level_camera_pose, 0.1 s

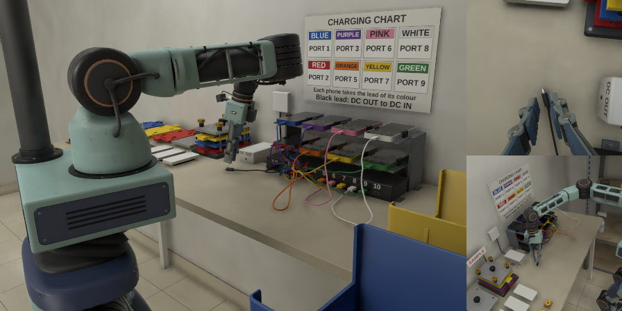R -20 364 1228, -22 97 9, 40 0 92, 19. Base. Camera 417, -1 28 96, 100 3 0
R495591557478597509540500592019 B500500500

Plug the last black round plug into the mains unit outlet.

R495595557474596511539500592019
